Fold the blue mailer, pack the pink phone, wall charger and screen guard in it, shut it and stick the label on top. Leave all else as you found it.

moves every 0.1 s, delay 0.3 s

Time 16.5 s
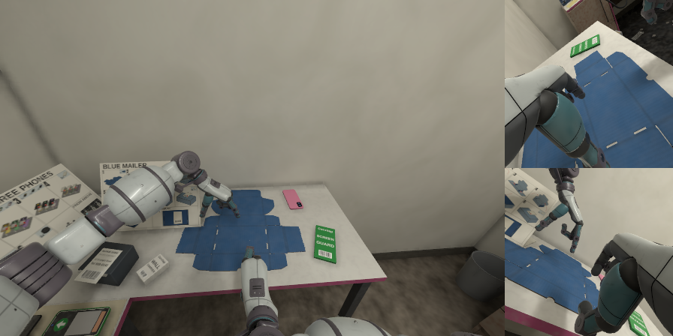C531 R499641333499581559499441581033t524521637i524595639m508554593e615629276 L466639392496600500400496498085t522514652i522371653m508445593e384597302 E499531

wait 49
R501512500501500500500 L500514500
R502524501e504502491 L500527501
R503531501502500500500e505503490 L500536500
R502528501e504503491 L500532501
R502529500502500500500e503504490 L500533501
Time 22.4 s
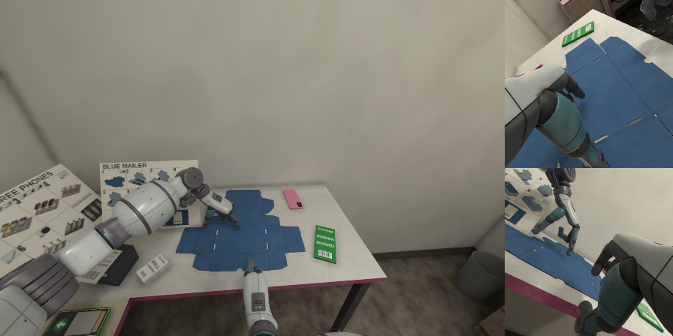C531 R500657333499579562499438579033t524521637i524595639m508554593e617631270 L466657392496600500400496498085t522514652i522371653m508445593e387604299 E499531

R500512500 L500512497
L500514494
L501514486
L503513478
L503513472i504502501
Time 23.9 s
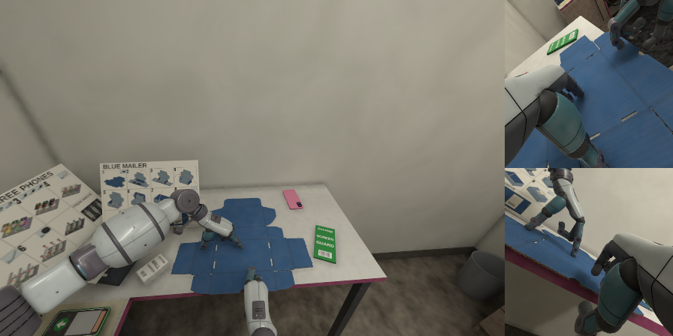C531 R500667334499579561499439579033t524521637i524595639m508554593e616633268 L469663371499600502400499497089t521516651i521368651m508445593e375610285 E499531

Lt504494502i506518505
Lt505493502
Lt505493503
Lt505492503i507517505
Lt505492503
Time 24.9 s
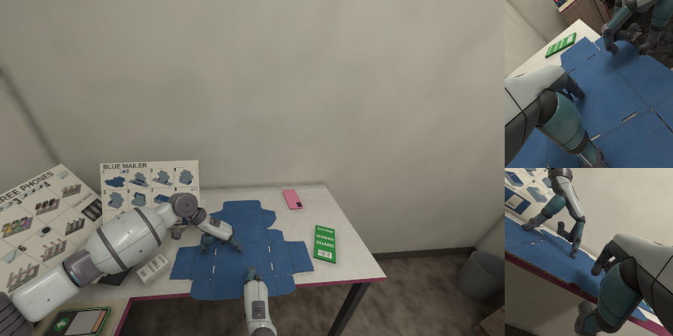C531 R500667334499579562499438579033t524521637i524595639m508554593e616633269 L469663368500600502400500497088t521516650i521370652m508445593e374611283 E499531

Lt506491502
Lt503491502
Lt506490503
Lt503489503
Lt506489504
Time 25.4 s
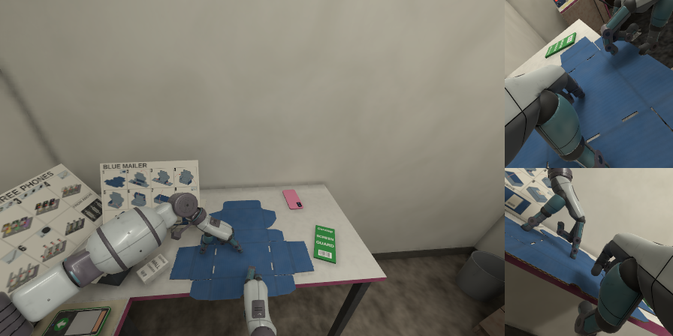C531 R500667334499579562499438579033t524521637i524595639m508554593e616633269 L469663368500600502400500497089t522517650i522370652m508445593e374610283 E499531

Lt502488503
Lt506488504
Lt503487504
Lt505487504
Lt504486504
Lt505486504
R501499504500499500500 Lt508485504
R504497507500497500500 Lt505485504
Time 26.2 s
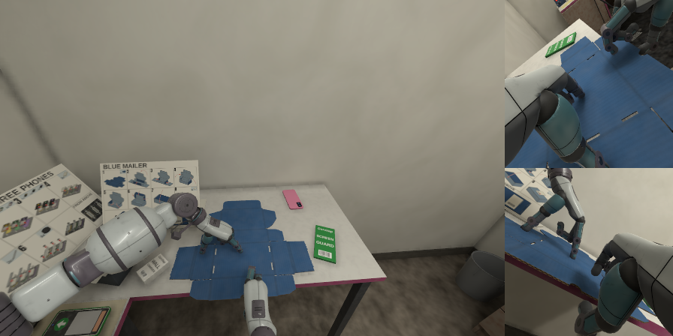C531 R500667334499579562499438579033t524521637i524595639m508554593e616633269 L469663368500600502400500496089t521516650i522369652m508445593e373610283 E499531

R506494510498496500500 Lt505484504
R505492509496497500500
R502487509492498500500
R501483511487500499500t499501500e502486518 Lt504483504
R500480514483500499500e499484524
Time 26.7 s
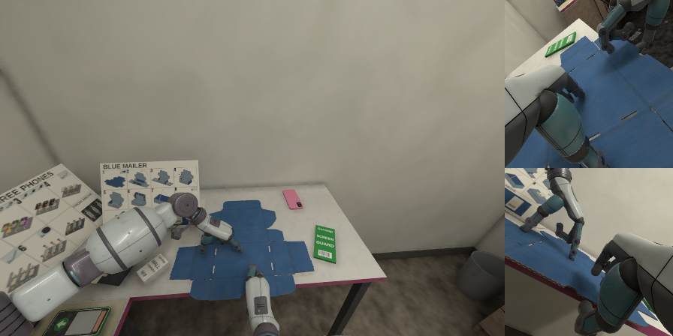C531 R502665337497580560496440580033t524521637i524595639m508554593e620629270 L469663368500600502400500497088t522516651i522369652m508445593e373610283 E499531

R499480516481500499500e496484526
R499483519480500499500t499503499e495484526 Lt505483504
R499485522481500499500e493483527 Lt505484504
R499488525482500499500t499503498 Lt505486503
R499490528484500499500t498503498 Lt504488503
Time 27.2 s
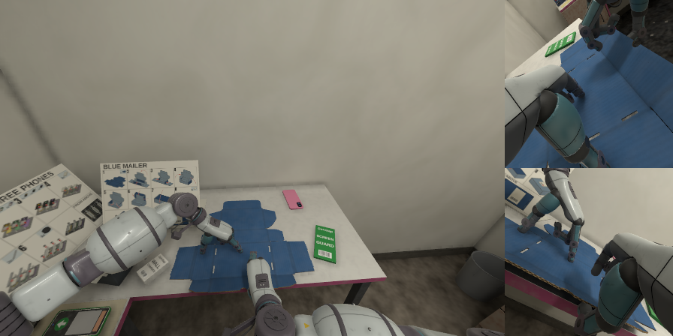C531 R502657341497592539494461592035t524520638i524595639m508554593e619622281 L469663368500600502400500496088t522515651i522368652m508445593e374610283 E499531

R498492530487500499500 Lt504490502i506519505
R498495531490500499500
R499499531493500500500e492490516
R499503530t499503499e494492512
R499508528499500500500e494496508
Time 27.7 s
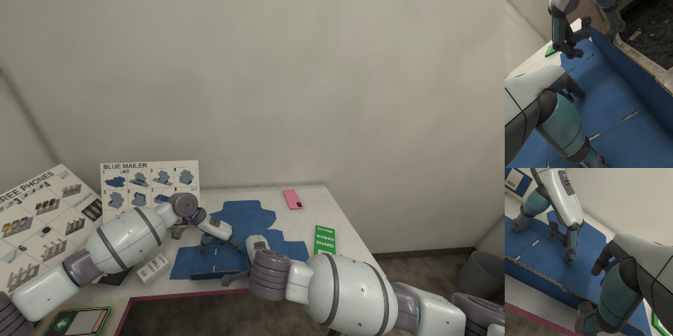C531 R501652351499599513494487599033t523521637i524595639m508554593e615616291 L469663368500600502400500496088t522515651i522368652m508445593e374610283 E499531

R499513526e493501505 Lt504491502
R499517523e494502503
R499518519
R500515515t501503499
R501514512t501505499
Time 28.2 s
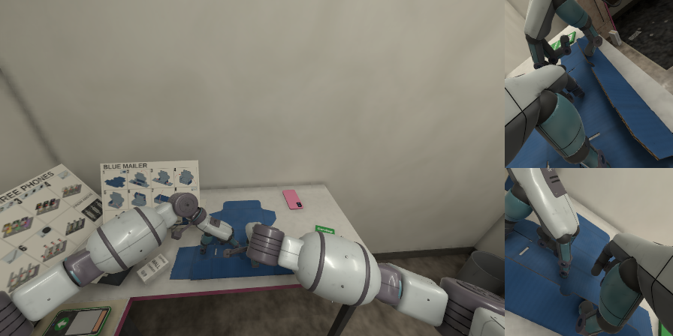C531 R500654363499600508494492599033t523521637i524595639m508554593e612615295 L469663369499600502400499496087t522514651i522368652m508445593e374610284 E499531

R501512510t502505499
Rt502506499 Lt505492502
hold
R500513510t502507499
R500518510t503507499 Lt505493501
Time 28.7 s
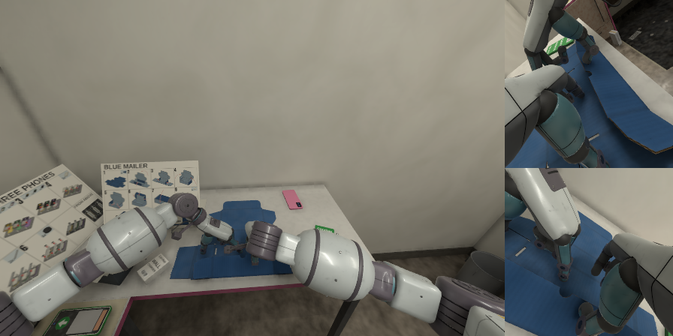C531 R500657367499600507493493600035t522519637i524595639m508554593e610615297 L469663369499600502400499496086t521513651i521369652m508445593e374611284 E499531

R500523510t503508499
R501523510 Lt505494501
Rt504507501
Rt505507501 Lt505496500
Lt505497500
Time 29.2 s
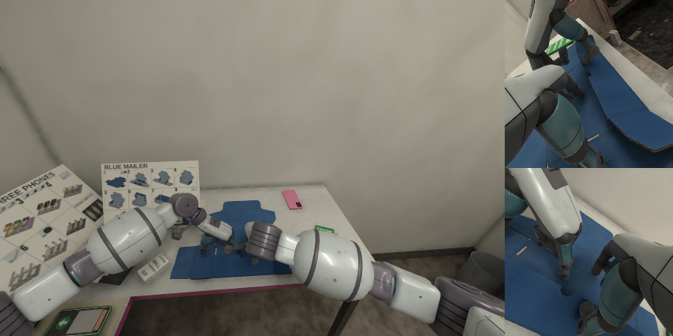C531 R499658367499600507493493600034t521521635i524595639m508554593e610615298 L469663369499600502400499496084t521512652i521370652m508445593e373611285 E499531

R501519512t506507502 L499522498t505496501
R501509508
R501496503
R501488492t506507502e507497498
R501483479t505507501e509496496
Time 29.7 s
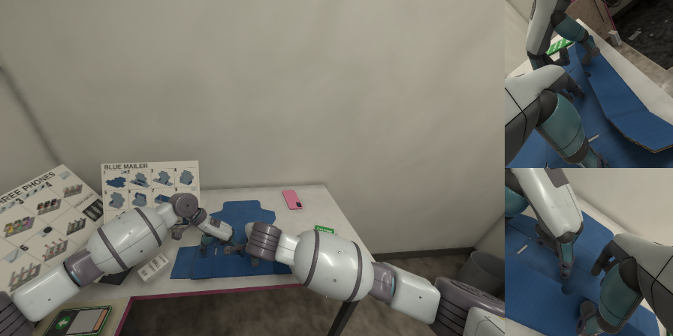C531 R500658367499600506493494600033t522521635i524595639m508554593e610616297 L469663369500600502400500496085t521514651i521371653m508445593e374611285 E499531

R502484470502500500500t502504501e510498493
R502488468501499500500e510500491
R505492475502494501500t499499500 Lt501494501i504516504
R507493485504488502500t498498500
R510494490506484502500t497495499 Li504516504
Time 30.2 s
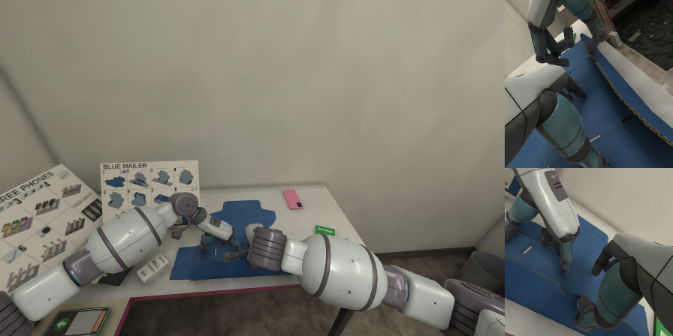C531 R501650356499600509493491599027t528527638i524595639m508554593e614614294 L469663368500600501400500497085t524514651i523372653m508445593e374610284 E499531

R510493491506483502500t497495499
R510493492506483503500 Li503517504
R510493493506484503500
R511494493506484503500t499499500e534477479
R511493493506483503500
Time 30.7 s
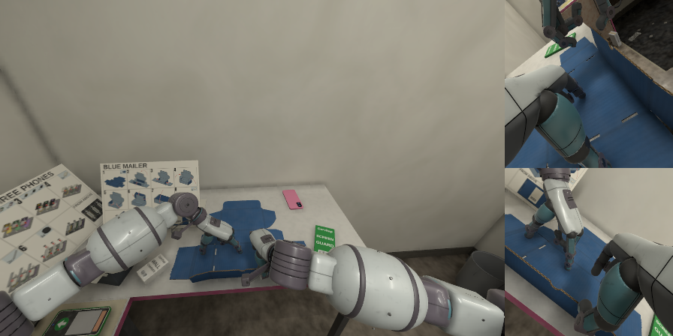C531 R505644348492598519469480593032t524522637i524595639m508554593e630608285 L469663368500600501400500497085t523514651i523371653m508445593e374610284 E499531

R511493493506483503500
R510494493506483504500 Li503516504
R507496495504488503500
R504499499
hold
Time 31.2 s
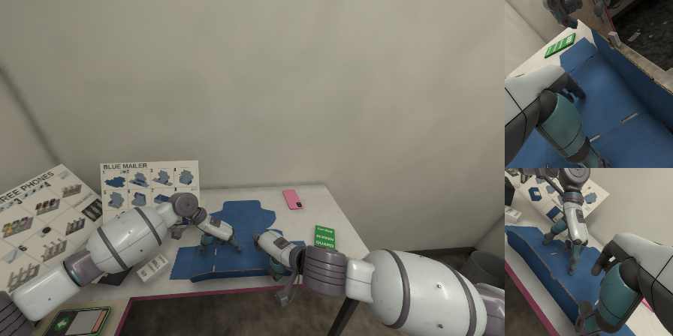C531 R510640344483595526447469579033t524521637i524595639m508554593e643598277 L469663368500600501400500497085t523514651i522371653m508445593e374610284 E499531

hold
Lt501494501
hold
R500503502
R500504502
hold
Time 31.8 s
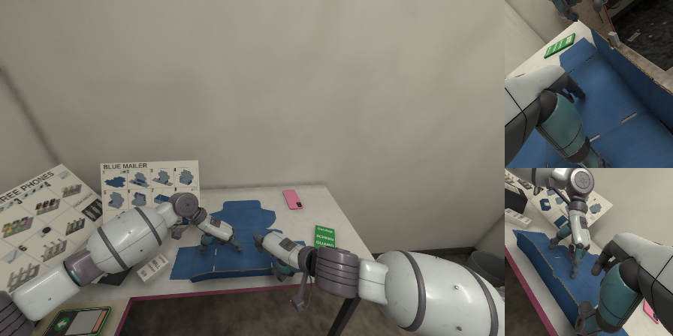C531 R511639343479594527442465574033t523521637i524595639m508554593e648594272 L469663368500600501400500497085t523514651i522371653m508445593e374610284 E499531

R500503502500499500500 Lt501494502
hold
hold
hold
hold
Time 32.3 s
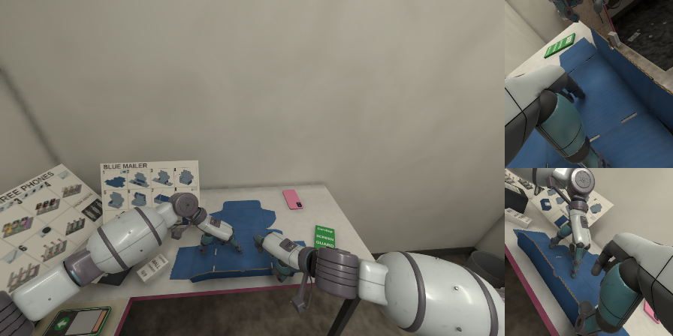C531 R511639343478594527441465573033t523521637i524595639m508554593e648594272 L469663368500600501400500497085t523514651i522372653m508445593e374610284 E499531

Lt500493501
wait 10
Re498508497
Re496516492
R499502502e495522488
Re494522487
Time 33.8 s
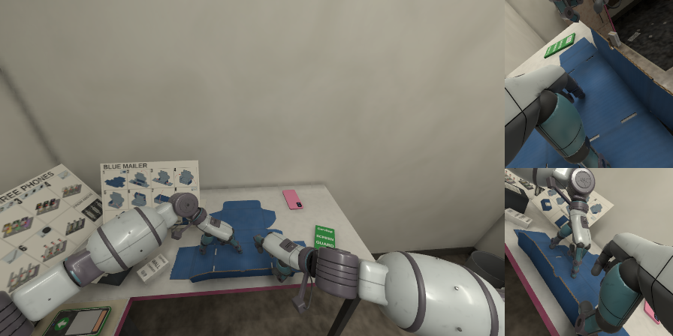C531 R511639343478594527441465573033t523521637i524595639m508554593e648594272 L469663368500600501400500497085t523514650i522371653m508445593e374610284 E499531

Re493523486
Re492524486
Re491524486
Re490524486
Re489525485
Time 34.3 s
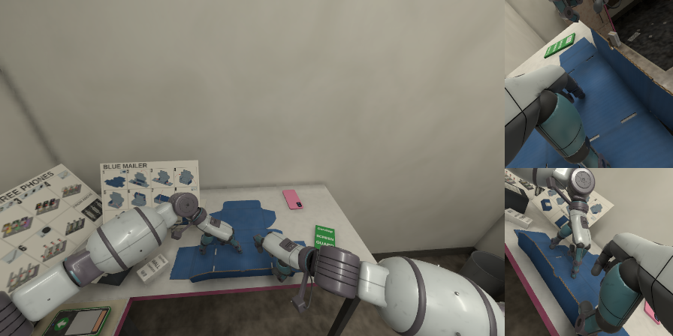C531 R511639343478594527441465573033t523521637i524595639m508554593e646604266 L469663368500600501400500497085t523514650i522371653m508445593e374610284 E499531

Re487525485
R499502502e486526485 Lt500494501
Re487522486
hold
hold
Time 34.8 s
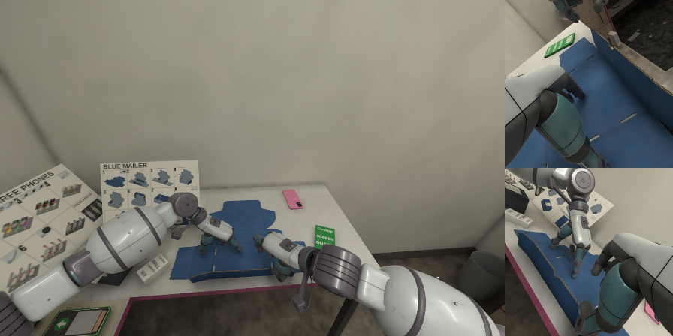C531 R511639343478594527441465573033t523521637i524595639m508554593e641616259 L469663368500600501400500497085t523514650i522371653m508445593e374610284 E499531

hold
Lt499494502
R510505503497499499500
R527512505494497496500
R535520506494496495500 Li504516504
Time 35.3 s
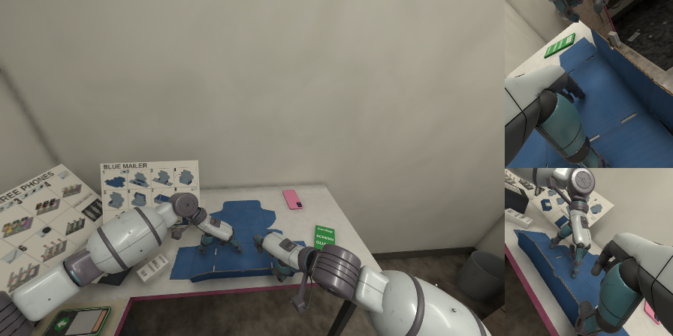C531 R511639343478594527441465573033t523521637i524595639m508554593e637621256 L469663368500600501400500497085t523514650i522371653m508445593e374610284 E499531

R528526505495497496500
R514531503496498497500
R503533503 Lt499493501
R498531504499497500500
R498524506500494500500
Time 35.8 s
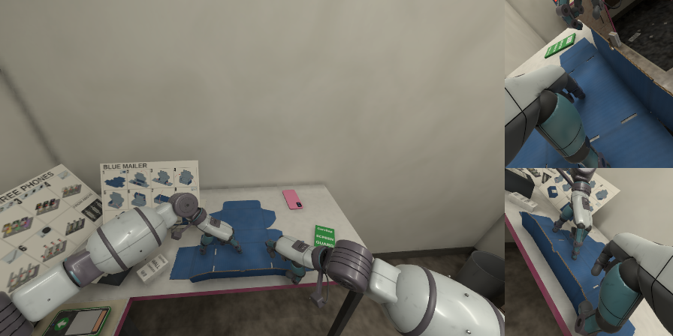C531 R523647344483597519436474572033t523521637i524595639m508554593e645612254 L469663368500600501400500497085t522514651i522372653m508445593e373610284 E499531

R500514510500489500500
R500505513499484500500
R501500516499481500500
R501498516499481500500
R500499514499481500500
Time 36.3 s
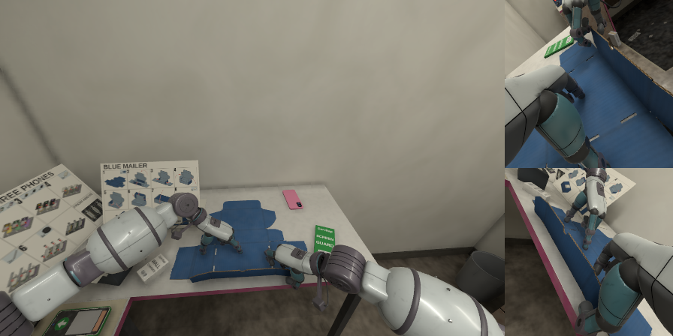C531 R523659346481597516426475562033t523521637i524595639m508554593e646610257 L469663368500600501400500497085t522514651i522371653m508445593e374610284 E499531

R498501512499480500500
R497502511499480501500
R495502511499480501500
R494503511499480500500
R492502511499480500500
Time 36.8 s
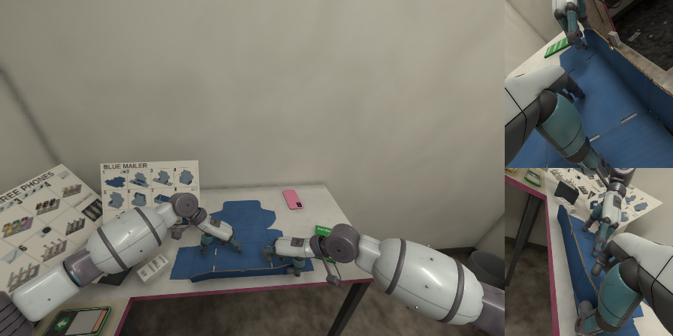C531 R523658352478597510410476537033t524521637i524595639m508554593e646602267 L469663368500600501400500497085t522514651i522371653m508445593e374610284 E499531

R491503511499480500500
R489502511499480500500
R484500510499482500500
R479497509500486500500e477503526
R475496505500490500500e479501523 Li505516504
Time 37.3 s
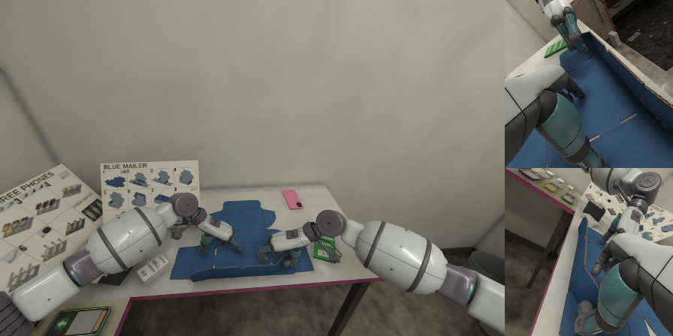C531 R519659356475597501403475501033t524521637i524595639m508554593e636605280 L469663368500600501400500497085t522514651i522371653m508445593e374610284 E499531

R474494500499491499500t499501500 Lt498493501
R474496495499493499500
R474499492500496500500
R478503490t499501500
R483504490
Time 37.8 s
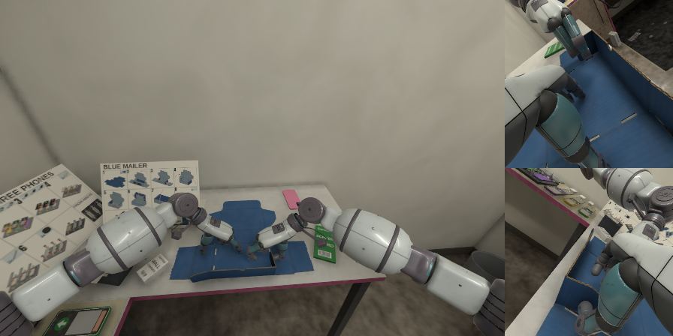C531 R508656356476597496404476483033t524521637i524595639m508554593e627606290 L469663368500600501400500497085t522514651i522371653m508445593e374610284 E499531

R488504491499501500500t500501500
R490504491499502500500
R493504494t501501500 Li504517505
hold
R499502501
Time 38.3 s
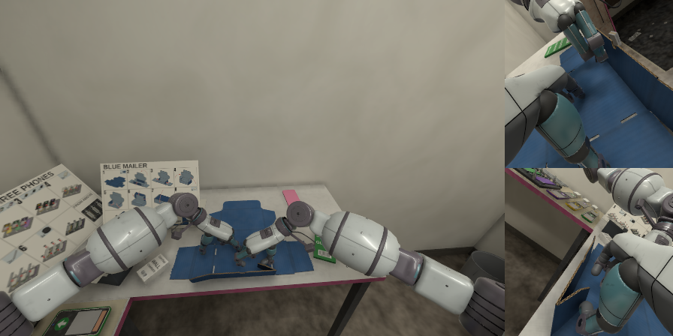C531 R499656351476597496405476482033t522521637i524595639m508554593e622609292 L469663368500600501400500497085t522514650i522371653m508445593e374610284 E499531

Rt502501500
Li504516504
hold
Rt501500500
hold
